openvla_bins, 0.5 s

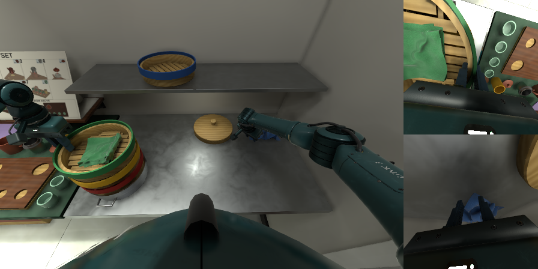R 258 13 775, 37 39 84, -65 -54 54, 35. L -467 45 512, 0 69 72, -100 1 -1, 15. Base. Head 0 46. Camera 609, 0 -70 -72

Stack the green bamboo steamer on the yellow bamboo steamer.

128 128 128 128 128 128 81 128 134 134 128 128 128 0 128 128 128 128 128
